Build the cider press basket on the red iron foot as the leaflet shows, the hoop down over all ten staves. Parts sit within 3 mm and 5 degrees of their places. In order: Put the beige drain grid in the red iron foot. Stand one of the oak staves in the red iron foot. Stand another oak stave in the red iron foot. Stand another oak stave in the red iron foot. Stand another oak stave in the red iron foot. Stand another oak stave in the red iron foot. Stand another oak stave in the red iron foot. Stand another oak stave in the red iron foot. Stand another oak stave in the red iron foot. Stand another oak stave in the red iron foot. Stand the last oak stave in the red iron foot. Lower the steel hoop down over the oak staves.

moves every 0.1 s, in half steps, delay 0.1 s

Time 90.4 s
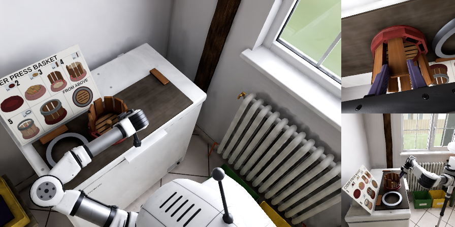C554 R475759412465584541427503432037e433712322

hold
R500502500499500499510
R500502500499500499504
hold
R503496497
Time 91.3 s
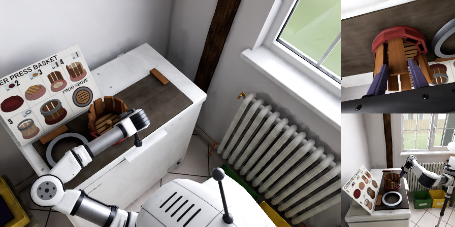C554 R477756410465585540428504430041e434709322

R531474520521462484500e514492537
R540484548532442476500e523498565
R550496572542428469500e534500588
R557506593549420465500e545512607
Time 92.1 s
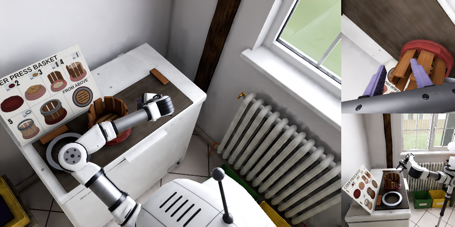C554 R497755439456575549519561423050e452714358

R561526614554432460500e581556595
R560530616556434460500e588560588
R560532616556434460500e592564578
R557534616559436457500
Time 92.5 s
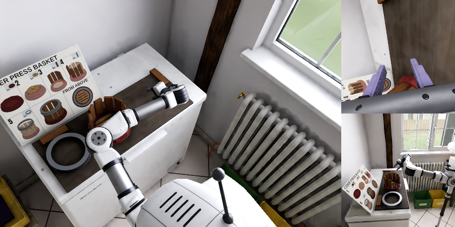C554 R510761463451569553567569472050e471726377

R555538614561438456500
R550544614564438453500
R545548610564440453500e612552538
R534550596559446455500e605536528
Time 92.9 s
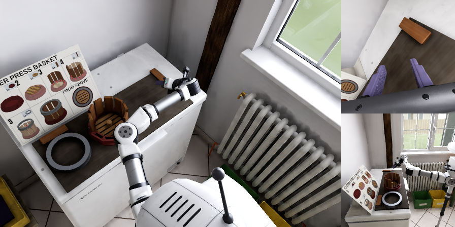C554 R521769487446562558584542534050e494738388

R524546578554454460500
R511536554541466470500
R504526533527478482500e544506504
R499512516514490491500
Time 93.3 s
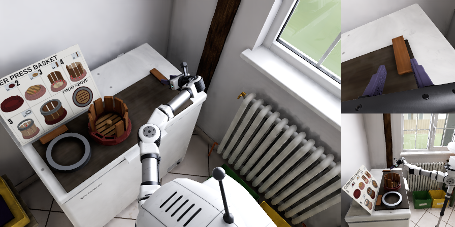C554 R526778501443556560575504567050e510742390

hold
hold
R497508503
R496518504500502500500e496498499
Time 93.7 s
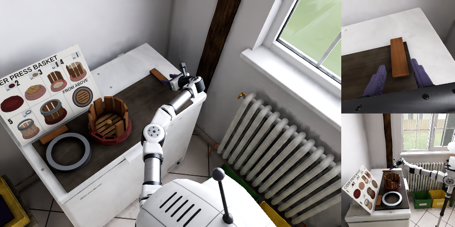C554 R526779502443555561573500568050e511742390

R494528506e497500497
R493528507501502501500e497506497
R494526506
R497518503500502500476
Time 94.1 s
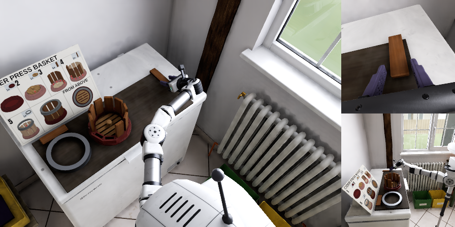C554 R524784503443554562574500567050e511743390

hold
hold
hold
hold
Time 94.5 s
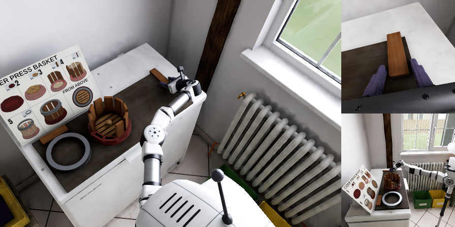C554 R524786504444554562574500567042e510744390

hold
hold
R500492497
R501482493499502501500
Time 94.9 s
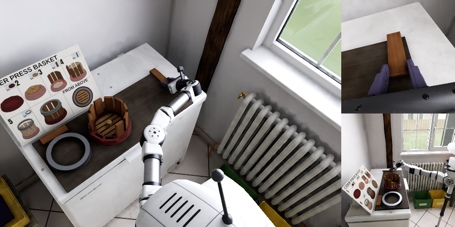C554 R524785503444554562574500567037e510744390

R504466482490510507500
R506454466483518514500
R503440443472530523500
R497436424462540530500
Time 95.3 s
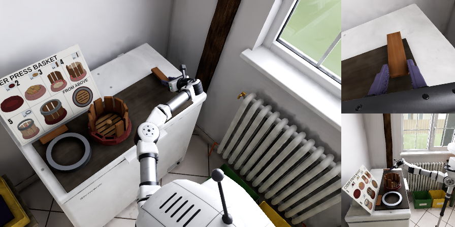C554 R525776496447556563582515556037e500736389

R483438407456548535500
R473444397455552540500
R464450391455554540500
R457454390455556540500
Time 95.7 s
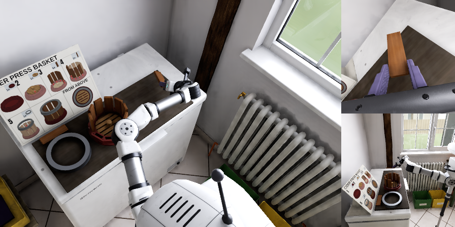C554 R520764476454562563586549514037e479721380

R452458390458558540500
R447462391458558540500e405462425
R445464391460558540500e405480420
R442466394462560538500e408494414
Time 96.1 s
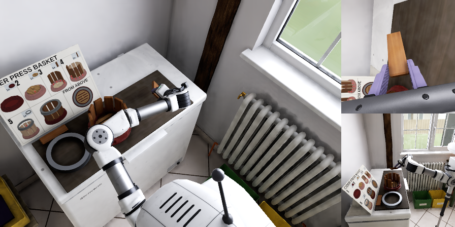C554 R510756453462569562564568464037e459711364

R439468394465562538500e414490400
R435470395466564540500e421488390
R433472397468568541500e422510386
R432474395468570541500e429518379
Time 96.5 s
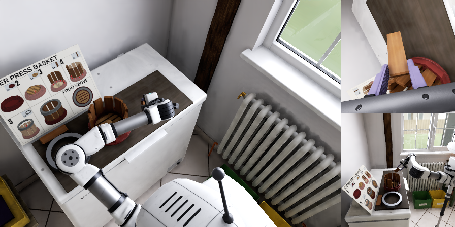C554 R497749431470574561517567428037e442711341

R429476398469574540500e439516366
R426478401470578541500e449516356
R423486407473582544500e460530359
R423492415476586544500
